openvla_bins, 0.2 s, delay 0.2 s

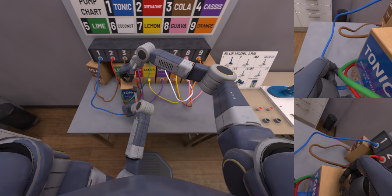R -119 -103 620, -2 57 82, -94 -29 18, 0, tips 9 38 120, 17 57 121, 6 44 71, -10 40 65, -21 39 59. L -106 51 683, 8 -7 99, 96 -28 -10, 24, tips 15 -20 124, 15 -74 125, 7 -44 70, -10 -40 65, -21 -40 58. Base. Head 0 55. Camera 1450, 0 -57 -82

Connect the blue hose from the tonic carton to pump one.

133 122 108 124 130 134 138 128 132 129 128 121 129 128 128 129 128 128 128 128 128 128 125 131 109 128 128 129 70 128 128 128 128 128 128 128 128 128 128 128 128 128 128 128 128 128 128 128 128
